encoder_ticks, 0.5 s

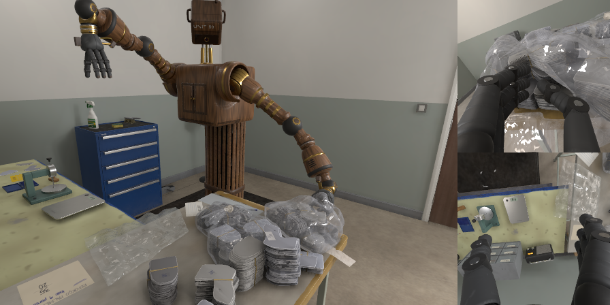R joints 113 -19 0 8 -113 -68, 684 3 563, -2 -1 -100, 2 100 -1, 126, tips 0 -75 145, 23 74 147, 0 74 147, -23 74 147. L joints -33 51 37 32 70 106, 258 791 67, 99 15 -3, 13 -92 -37, 10, tips 0 14 145, 23 -13 147, 0 -13 147, -23 -13 147. Torso joints 924. Camera 1193 1117 547, -74 -61 -26, -64 77 1
3337,1835,2047,2144,764,1271,126,0,-75,145,23,74,147,0,74,147,-23,74,147,1669,2632,2466,2416,2847,3251,10,0,14,145,23,-13,147,0,-13,147,-23,-13,147,924

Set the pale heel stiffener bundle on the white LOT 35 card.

3334,1835,2050,2143,760,1272,126,0,-75,145,23,74,147,0,74,147,-23,74,147,1707,2636,2433,2392,2872,3213,9,0,15,145,23,-13,147,0,-12,146,-23,-13,147,924
